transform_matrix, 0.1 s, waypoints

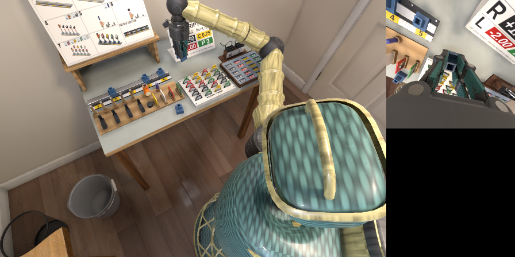R 519 -664 128, -1 0 -100, -54 -84 0, 20. Base. Camera 232 148 817, 14 -49 -86, -97 -26 -1
matrix: 0.843 -0.537 -0.007 0.519 -0.537 -0.843 0.002 -0.664 -0.007 0.002 -1.000 0.128; gripper: 0.020
base: 0.000 0.000 0.000

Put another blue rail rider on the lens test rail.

matrix: 0.807 -0.590 -0.006 0.577 -0.590 -0.807 0.000 -0.617 -0.005 0.003 -1.000 0.123; gripper: 0.000
base: 0.001 0.000 0.000
